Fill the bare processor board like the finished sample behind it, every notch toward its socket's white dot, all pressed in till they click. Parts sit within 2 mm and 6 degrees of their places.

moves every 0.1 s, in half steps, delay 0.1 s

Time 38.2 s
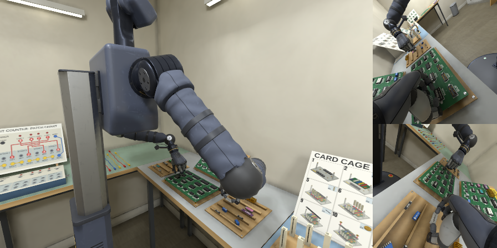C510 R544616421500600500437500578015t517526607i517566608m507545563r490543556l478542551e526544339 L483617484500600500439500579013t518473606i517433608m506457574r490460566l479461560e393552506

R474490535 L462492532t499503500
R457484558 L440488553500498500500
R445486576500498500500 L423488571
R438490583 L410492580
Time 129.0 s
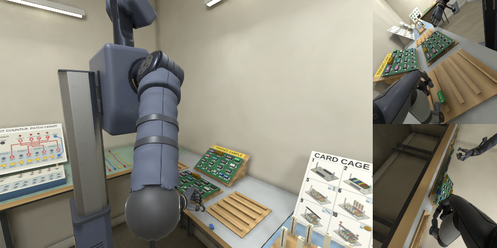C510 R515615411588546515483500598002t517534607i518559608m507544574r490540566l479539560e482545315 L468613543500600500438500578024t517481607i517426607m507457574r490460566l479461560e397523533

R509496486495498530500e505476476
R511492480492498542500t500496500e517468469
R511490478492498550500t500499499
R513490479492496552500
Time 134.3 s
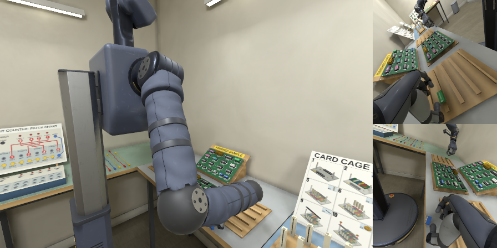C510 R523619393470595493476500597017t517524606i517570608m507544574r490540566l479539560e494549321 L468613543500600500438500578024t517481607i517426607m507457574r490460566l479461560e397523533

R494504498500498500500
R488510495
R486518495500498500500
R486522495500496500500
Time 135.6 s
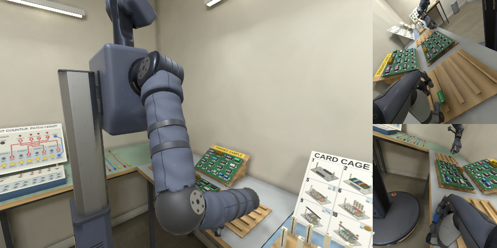C510 R520626391471595492473500596016t518525606i517568607m507544574r490540566l479539560e493550323 L468613543500600500438500578024t517481607i517426607m507457574r490460566l479461560e397523533

Ri500495500
Ri500495500
Rt499502500i500495500
Ri500500501
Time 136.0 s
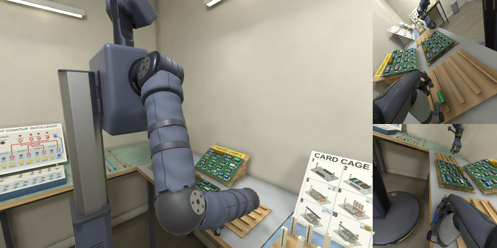C510 R520626391471595492473500596009t518529606i518562608m507544574r490540566l479539560e493550322 L468613543500600500438500578024t517481607i517426607m507457574r490460566l479461560e397523533

Rt499500499i500499499
Rt500503499i501497498m500500497r500501498l500500498
Rt500504498i501494497r500500497l501500497
Ri501495498m500500497
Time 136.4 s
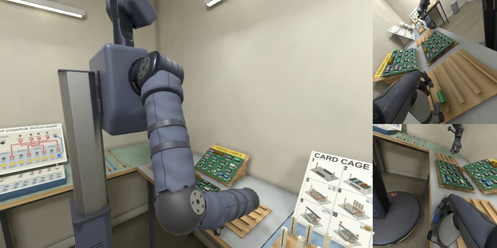C510 R520626391471595492473500596008t518530606i518562607m507544573r490540565l479539559e493550323 L468613543500600500438500578024t517481607i517426607m507457574r490460566l479461560e397523533

Rt500505499i501493498m500500497r500500497l501501497
Rm500500497r500500497
Rm500500497l500500498
Rt500505498i501493497m500500497r500500497l500500498
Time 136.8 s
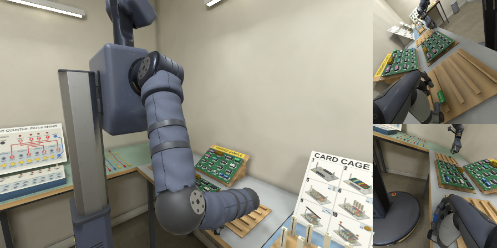C510 R520626391471595492473500596007t518530606i518562608m507544569r490540561l479540555e493550323 L468613543500600500438500578024t517481607i517426607m507457574r490460566l479461560e397523533

hold
Rm500500497r500501497l500501498
R500498500
R500496500m500500497l500501498
R502492504t500504498i501494497m500501498r499501498
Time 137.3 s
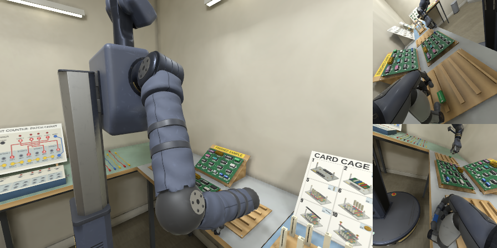C510 R520626391470595492473500596007t518531607i518562608m507544565r491541558l479540553e493550322 L468613543500600500438500578024t517481607i517426607m507457574r490460566l479461560e397523533

R506488508t500502499i501496498r499501499l500501499
R512488511t500501499m500500501r499501500l500501500
R511490513m500500502r500501502l500500501
R508494510m500499503r500500502l501499502
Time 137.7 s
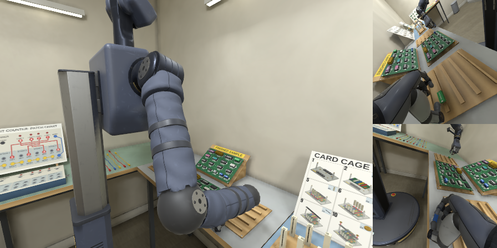C510 R521623393471595492473500596008t518531607i518562608m507545564r490542557l478541552e494550323 L468613543500600500438500578024t517481607i517426607m507457574r490460566l479461560e397523533

hold
hold
hold
R498498498
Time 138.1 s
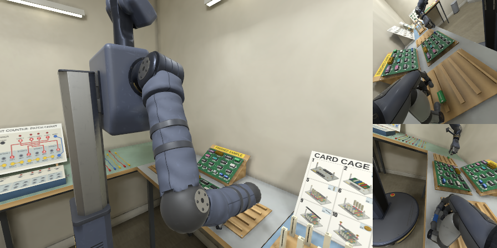C510 R522623394471595492473500596007t518531606i518562608m507544566r490542559l479540553e495550324 L468613543500600500438500578024t517481607i517426607m507457574r490460566l479461560e397523533

R498496500502502496500
R496490504505502480500
R492484510510504462500
R485486513515506445500e417484466
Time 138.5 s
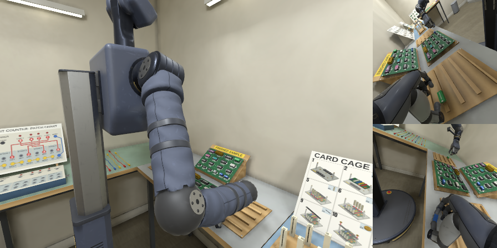C510 R522621395485599496475500597007t518531606i518562608m507544566r490542559l479540553e489548319 L468613543500600500438500578024t517481607i517426607m507457574r490460566l479461560e397523533

R483490519517506433500r500500501e389486477
R483496523517506427500t500502499i501495498r500501500
R483500523515508427500i501495497m500501499r500501499l500501499
R483504525515508427500t500503498i501494497m500501498r500501498
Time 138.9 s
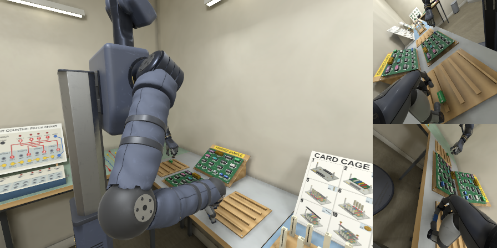C510 R520620400537593508480500598007t518531607i518562608m507544566r490542559l479541553e464545317 L468613543500600500438500578024t517481607i517426607m507457574r490460566l479461560e397523533

R485508525513506425500t500504498r500501498l500501498
R487510525511506424500i501493497m500500498r500501498
R487510523511508426500m500500498
R487510517509506438500i501494497
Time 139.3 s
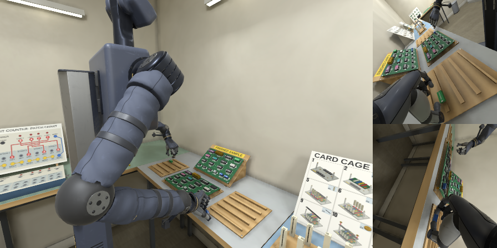C510 R519620406581557512486500599008t518531607i518562608m507545564r490543557l478542551e447545324 L468613543500600500438500578024t517481607i517426607m507457574r490460566l479461560e397523533

R491510514506504452500t500503498
R498508508505502472500t500501499i500496498m500500501
R500506504502500490500m500500502r500499501l500500501
R502504500500500498500m500499503r500499502l500499502
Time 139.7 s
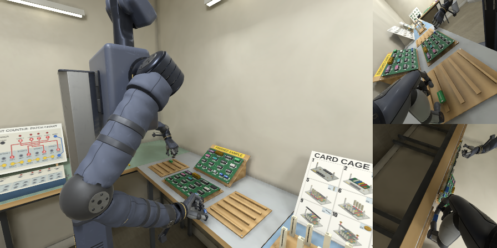C510 R518621408592536512487500599008t518531607i518562608m507545564r490543557l478542551e446548329 L468613543500600500438500578024t517481607i517426607m507457574r490460566l479461560e397523533

R502504498
R500508498
R500510500e510506498
R500510500
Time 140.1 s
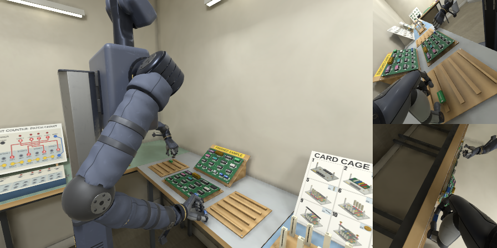C510 R518623408593536512487500599007t518530606i518562608m507544566r490542558l478541553e447548329 L468613543500600500438500578024t517481607i517426607m507457574r490460566l479461560e397523533

R500508500
hold
Ri501497498m500500501r500500501
Rt500501500i500499500m500500501r500500501
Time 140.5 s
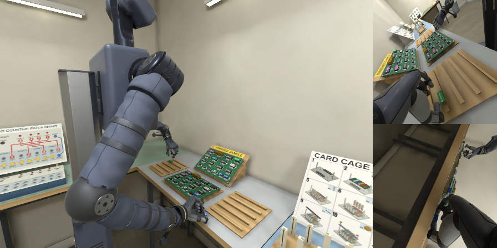C510 R518623408593536512487500599007t518531606i518562608m507544566r490542559l478541553e447549329 L468613543500600500438500578024t517481607i517426607m507457574r490460566l479461560e397523533

Rt500499500i500501500m500500499r500500499
Rt500497500i499502500m500500499r500500499
Rt500496501i499503500
Rt500495501i499504500
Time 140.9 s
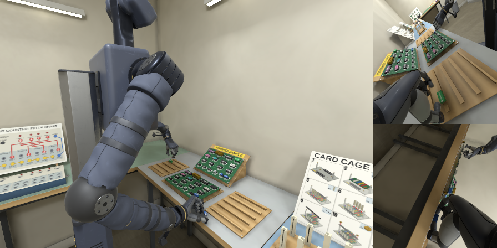C510 R518624408592536512487500599011t518528606i517564608m507544566r490542558l478541553e447549329 L468613543500600500438500578024t517481607i517426607m507457574r490460566l479461560e397523533

Rt500494500i500506500m500500504r500500502l501499502
Rt500494500i500504499m500500506r500500504l501499504
Rt500496499m500500506
Rm500500505r499500503l500500504
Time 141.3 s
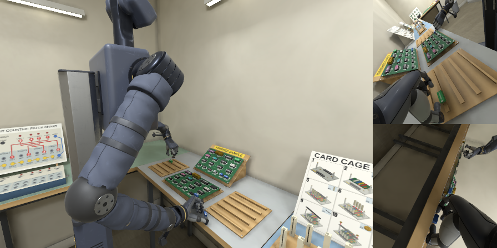C510 R518624408592536512487500599020t517522607i517569608m507544571r490542562l479539557e447549329 L468613543500600500438500578024t517481607i517426607m507457574r490460566l479461560e397523533

Rt499500500l500500502
Rt500501500r500500502l500500502
Rt500503500
Rr500499501
Rr500499501
hold
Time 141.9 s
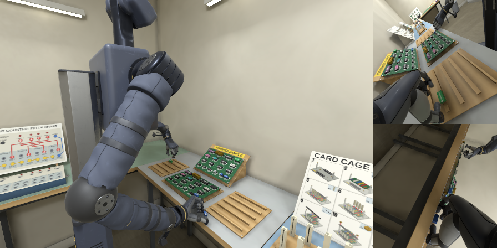C510 R518624408593536512487500599018t517524606i517569608m507544574r490541565l478539559e447549329 L468613543500600500438500578024t517481607i517426607m507457574r490460566l479461560e397523533

R500494500r500499501 L500506500
R500486500r500499501 L500512500
R500472500 L502520498
R502460500500500506500 L502526498
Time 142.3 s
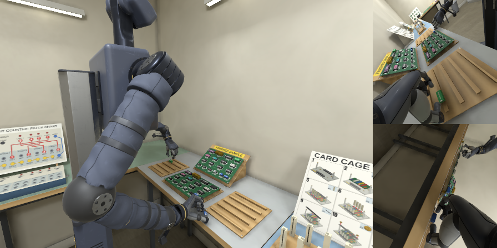C510 R518620408593536512487500599017t517524606i517569608m507544574r490540566l478539559e446547328 L468615543500600500438500578024t517481607i517426607m507457574r490460566l479461560e398525532

R502460500499500522500 L500526498500502500500
R502468500496500540500 L500522500t500496500i500504500
R502478500493500558500 L500514500500500500500i500505500
R502486502491500572500e495506514 L500506500t500496500
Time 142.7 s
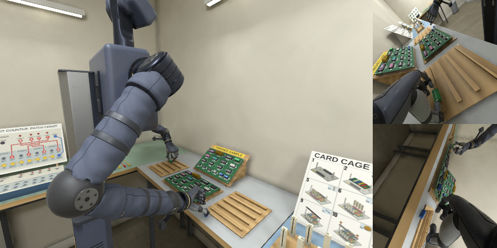C510 R518614408578561510487499599017t517524606i517569607m507544574r490540566l478539559e441543326 L468620543500600500438500579020t517478607i517429607m507457574r490460566l479461560e401528531

R504492502491500576500e540524502 Lt500496500i500505501
R506496498490500578500 L502502500i500505501
R506498498490500578500
R506498500491500574500 Lt500502499i500501499
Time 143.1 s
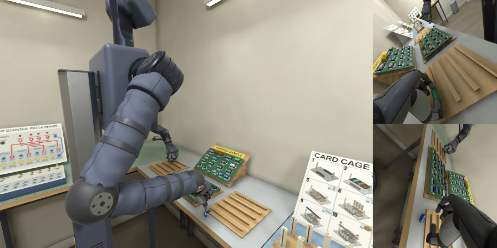C510 R517614408531595505488499599017t517524606i517569607m507544574r490540566l478539559e455550327 L468620543500600500438500579015t517476607i517434609m507457574r490460566l479461560e401528531

R506502500491500558500e581532514 Lt500499499i500503498m500500499r500500499l500500499
R504504500494500540500 Lt500496498i501505497m500500497r500500497l500500497
R500508500497500520500 L498498500t501494499l501500497
R498510498 L498492500t500494498i501506498m500500497r500500497
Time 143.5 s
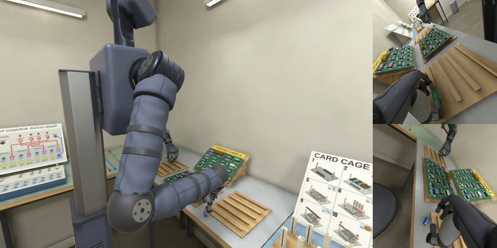C510 R517615408500600500488500599017t517524606i517569607m507544574r490540566l478539559e468555329 L468620543500600500438500579015t517475607i517434608m507457572r491460564l479461557e401528531

L500486500t500494498i501507498m500500497r500500497l501499498
R500504500 L500482500m500500497l500500498
L500480500m500500497r500500497l500500498
L500480500m500500497r500500497l500500498
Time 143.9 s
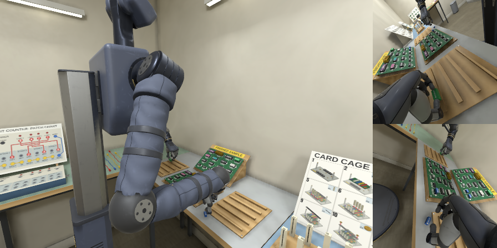C510 R517616408500600500488500599017t517524606i517569607m507544574r490540566l478539559e468555329 L468617543500600500438500579014t517475607i517434608m507457568r491460561l479460555e399526531

L500486500
Lm500500497r499499497l500499498
hold
hold
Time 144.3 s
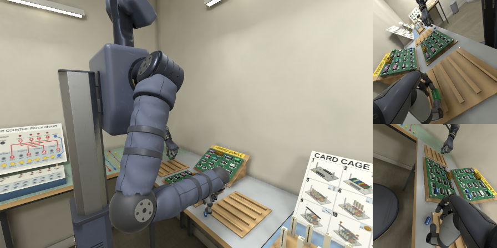C510 R517616408500600500488500599017t517524606i517569607m507544574r490540566l478539559e468555329 L468615543500600500438500579014t517475607i517434608m507457565r490460558l479459553e398525532

L504498492m500499498r500499499l500499498
L513494483
L528488459
L547484436m500499499r500499499e510496504
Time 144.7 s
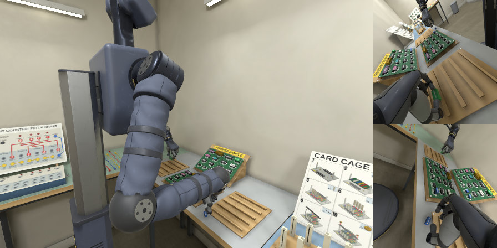C510 R517616408500600500488500599017t517524606i517569607m507544574r490540566l478539559e468555329 L471614538500600500438500579015t517475607i517434608m507456563r490459557l478458551e398525532

L562486417e522500503
L570490405e532508499
L573494401
L573496401
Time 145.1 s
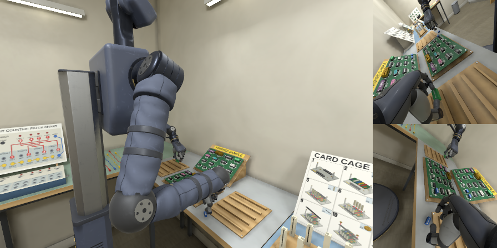C510 R517616408500600500488500599017t517524606i517569607m507544574r490540566l478539559e468555329 L486611518500600500438500579015t517475607i517434608m507455563r490458556l478458551e405527532

L571500401
L571500401
L573498401e569520481
L573498399e575518477
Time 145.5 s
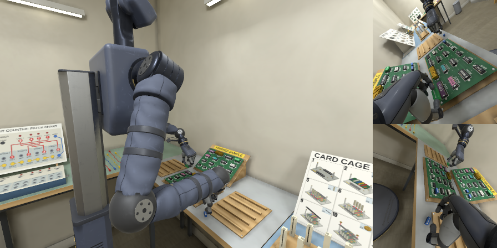C510 R517616408500600500488500599017t517524606i517569607m507544574r490540566l478539559e468555329 L502611496500600500438500579015t517475607i517434608m507455563r490458556l478458551e419532528

L573500401e575520469
L571500401e578520461
L573498401
L570500403500502500500
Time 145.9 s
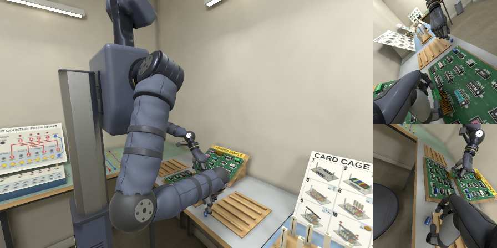C510 R517616408500600500488500599017t517524606i517569607m507544574r490540566l478539559e468555329 L519611474500600500438500579015t517475607i517434608m507455563r490458556l478458551e436536520

L566500409
L560500417
L543506440
L524512465
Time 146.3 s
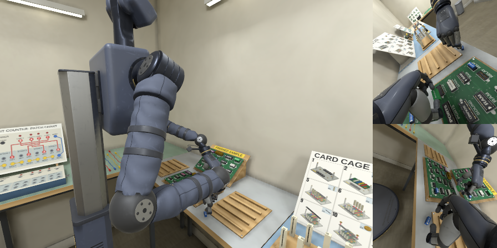C510 R517616408500600500488500599017t517524606i517569607m507544574r490540566l478539559e468555329 L532612456499600500439499579015t517475607i517434608m507455563r490458556l478458551e451539508

L509520486
L502522498
L498516502
L500508500
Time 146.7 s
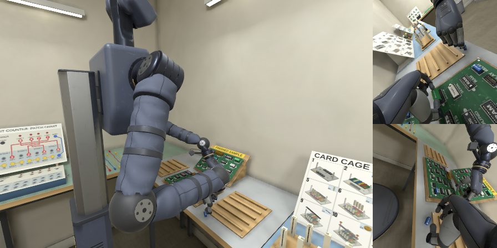C510 R517616408500600500488500599017t517524606i517569607m507544574r490540566l478539559e468555329 L533616454500600500439500579015t517475607i517434608m507455563r490458556l478458551e452541504

hold
hold
hold
hold
R500506500 L498502500
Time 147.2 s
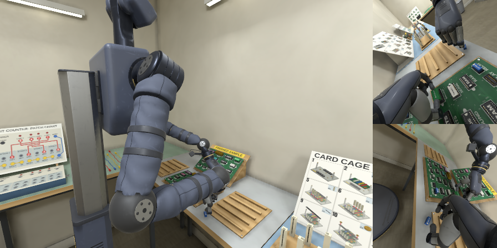C510 R517616408500600500488500599017t517524606i517569607m507544574r490540566l478539559e468555329 L533617454500600500439500579015t517475607i517434608m507455563r490458556l478458551e452541504

R498512498500502500500 L498504500
R498518498500504500500 L498506500
R498524498 L498506500
R498526500500502500500 L500506500
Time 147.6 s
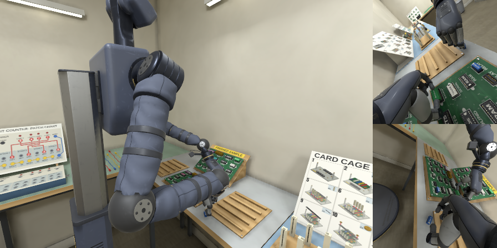C510 R517619407500600500490500599017t517524606i517569607m507544574r490540566l478539559e467555330 L533618454500600500439500579015t517475607i517434608m507455563r490458556l478458551e452542504

R500522500t500504500i500496500 L500506500t499496498i501506497r500499500
R500514500t500505500i500495500 Lt500499499i500502499
R500508502 L498500500t500501500i500499500r500501500e502496504
Ri500495500 L498494500t500503500i500498500r500501500e502492508
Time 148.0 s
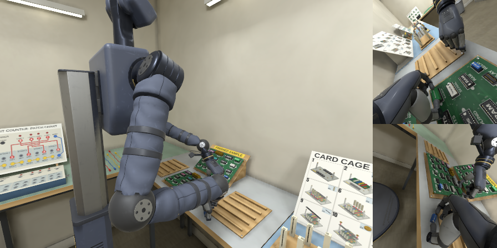C510 R517623407500600500491500600012t517528606i517566608m507544574r490540566l478539559e467556331 L533618454500600500439500579015t517474607i517433608m507455563r490457556l478458551e452541504

Ri500495500 L500488500t500498499i500502499m499502512r500502510l501503509
Rt500501500 L500488502t501495498i501505498m500502511r500501509l501502508
Rt500503500 L498492502t501493498i501506498m500501506r500500504l500501504
Rt500500499i500499499 L498498504t500498500i500502500m500499503r500500503l500500503
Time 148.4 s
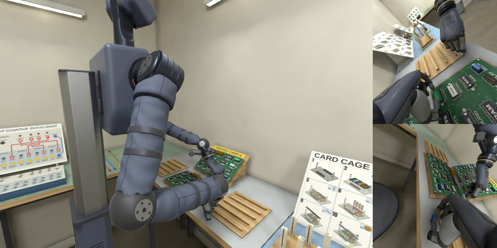C510 R517624407500600500491500600008t517529606i518562608m507544574r490540566l478539559e467556331 L533616454500600500439500579011t517472605i518436607m506457572r490460564l479461558e452540505

Rt501503498i501496498m500500498r500500498l500500498 Lt500498501i500504501
R500496500t501504498i501494497m500500497r500500497l501500497 L500502504
R500490500i501495498m500500497 L498504502t500497501
R500482498t500506498i501493497m500500497r500500497l501501498e494500500 L498508502t500496500i500502500
